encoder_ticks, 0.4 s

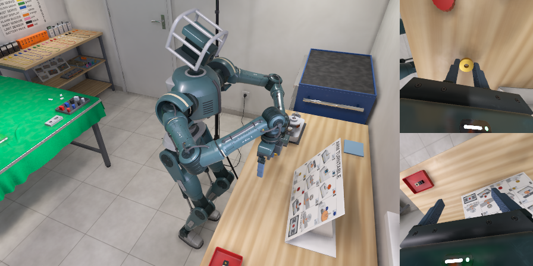R joints 90 44 -64 90 90 -116 46, 487 -252 316, 0 0 -100, 0 100 0, 110. L joints 71 39 -92 102 72 -80 -22, 428 150 34, 0 0 -100, 100 5 0, 31. Torso joints 412. Base. Camera 669 -992 1037, -42 67 -61, 86 51 -3
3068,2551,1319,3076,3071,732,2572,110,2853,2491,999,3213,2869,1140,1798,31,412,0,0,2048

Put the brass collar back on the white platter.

3066,2552,1319,3078,3070,734,2572,110,2914,2631,1027,3264,2942,1106,1697,20,414,0,0,2048
